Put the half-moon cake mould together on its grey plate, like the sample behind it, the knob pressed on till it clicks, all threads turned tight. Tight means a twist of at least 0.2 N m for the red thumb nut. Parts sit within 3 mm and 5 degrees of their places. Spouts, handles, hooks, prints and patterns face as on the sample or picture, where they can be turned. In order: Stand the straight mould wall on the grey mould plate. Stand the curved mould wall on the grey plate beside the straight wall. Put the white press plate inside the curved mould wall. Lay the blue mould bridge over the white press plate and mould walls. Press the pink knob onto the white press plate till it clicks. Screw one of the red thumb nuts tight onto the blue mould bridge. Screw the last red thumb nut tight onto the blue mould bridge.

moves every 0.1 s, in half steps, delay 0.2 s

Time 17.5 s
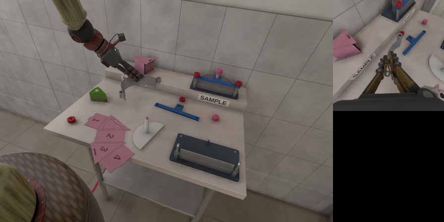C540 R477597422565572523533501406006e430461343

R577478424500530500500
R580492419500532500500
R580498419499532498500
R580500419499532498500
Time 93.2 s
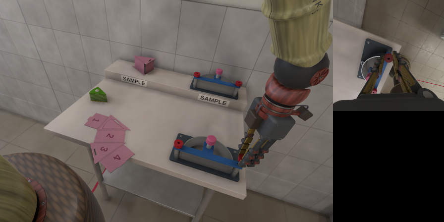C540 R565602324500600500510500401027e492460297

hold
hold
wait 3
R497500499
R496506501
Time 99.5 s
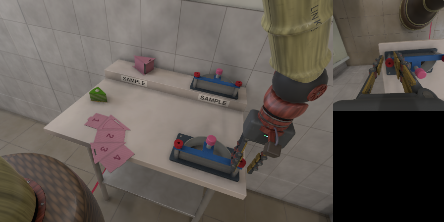C540 R564607322499600500406499533034e494463297

R501496526
R481496496
R470496467
R474494450
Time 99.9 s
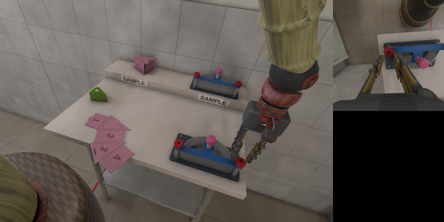C540 R566607329499600500406500533034e496465301

R486496451
R502496467
R514498503
R516498535
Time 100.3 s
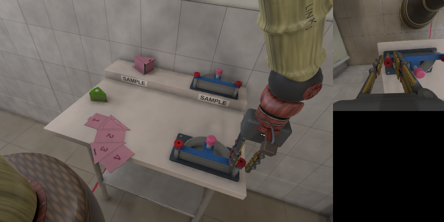C540 R563607320500600501406500533034e493462296

R521498553
R518498551
R499496527
R482494498
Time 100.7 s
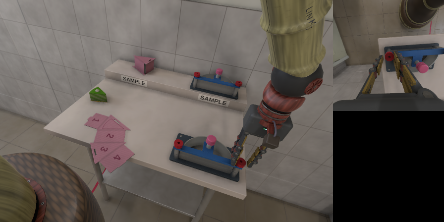C540 R566607328499600500406499533034e496465300

R470496467
R474496450
R486498451
R501498466
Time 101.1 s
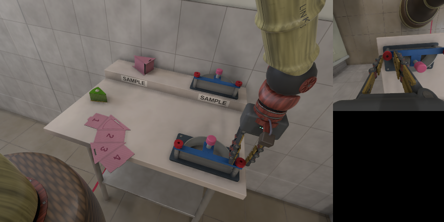C540 R564607325501600500406500533034e494463299

R513496501
R516498535
R521498553
R519496553
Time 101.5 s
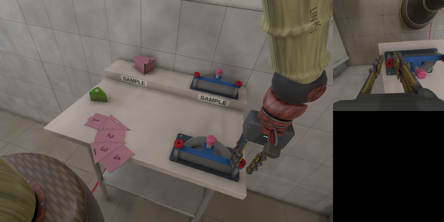C540 R564607322499600500406499533034e495464297

R500496529
R482496502
R478496479
R489494469
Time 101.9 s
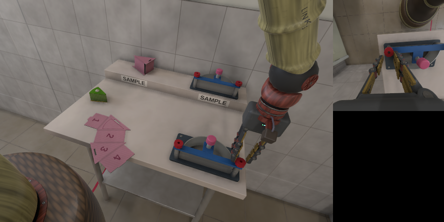C540 R566607329499600500406500533034e496465301

R493496476500500500466
hold
hold
hold
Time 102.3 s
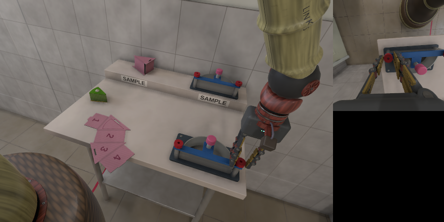C540 R564607324500600501405500533034e494463298

hold
hold
hold
hold
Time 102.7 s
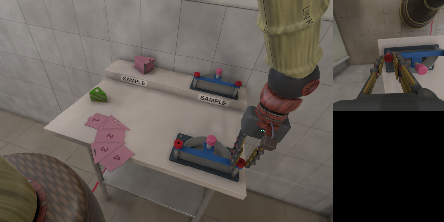C540 R564607324500600500406500533029e494463298

hold
hold
R496496501
hold
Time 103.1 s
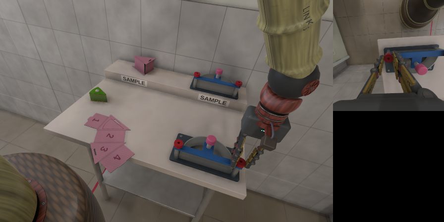C540 R564607324500600500405500533028e494463298

hold
R496496501501524502500
R496496501501552502500
R496496501501582502500
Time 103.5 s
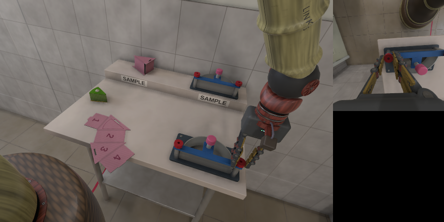C540 R564607324500600500407500538027e494463298

R496496501501602502500
R496496501501614502500
R496496501501616502500
R497496502500618500500
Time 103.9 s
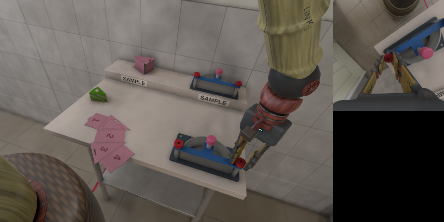C540 R564607324500600500442500582027e494463298

R498496504500618500500
R499496503502618499500
R501496502502620499500
R501496502502622499500
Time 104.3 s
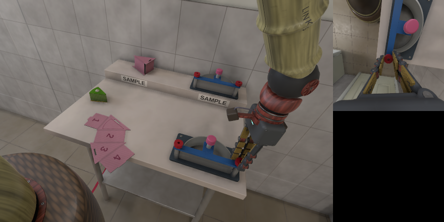C540 R564607324500600500519501598026e494464298

R503496501499622498500
R498496501500606500500
R499496503500586500500
R500496500501564497500
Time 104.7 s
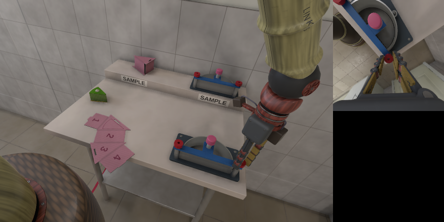C540 R564607324499600499585501553027e494464298

R499496498501546497500
R499496498502530499500
R497496499
hold
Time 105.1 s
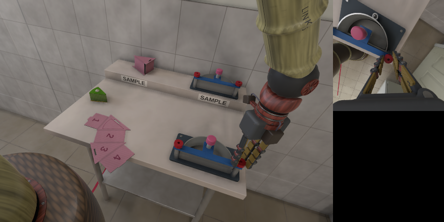C540 R564607324500600500598500518028e494464298

hold
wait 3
R498496501499522498500
R498496501499546498500
R498496501500564500500
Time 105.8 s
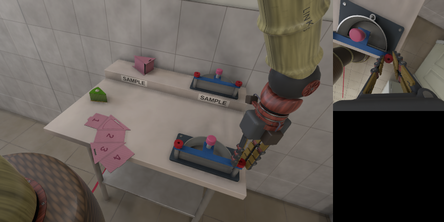C540 R564607324500600500599500512027e494464298

R498496501502574499500
R498496501502578499500
R497496499500578500500
R496496498500576500500
